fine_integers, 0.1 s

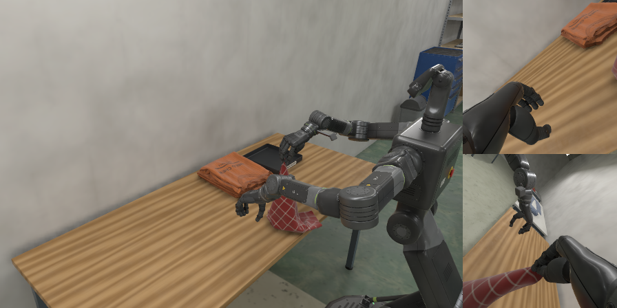R 437 213 322, 24 31 -92, 8 94 34, 0, tips 12 49 123, 22 45 124, 3 56 129, -13 47 121, -28 49 109. L 405 477 202, 9 0 -100, -100 1 -9, 40, tips 15 -19 124, 21 -74 126, 4 -74 126, -13 -75 122, -28 -77 109. Base. Camera -282 1371 992, 60 -67 -43, -74 -67 2
43746,21260,32176,1810,28698,4881,0,1165,4921,12279,2219,4478,12379,252,5579,12854,-1252,4699,12112,-2792,4870,10934,40491,47664,20227,-21672,21796,-933,3987,1501,-1948,12427,2083,-7435,12559,395,-7436,12556,-1271,-7521,12204,-2776,-7703,10946,0,0,0

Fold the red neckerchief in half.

46303,21949,31157,2346,28807,4681,55,1697,6238,11751,2018,3805,12089,470,4396,12254,-1250,4784,12109,-2784,4867,10934,40509,47683,20210,-21676,21798,-932,3955,1517,-1964,12448,2081,-7383,12527,398,-7426,12555,-1273,-7511,12204,-2769,-7681,10964,-1,-9,5
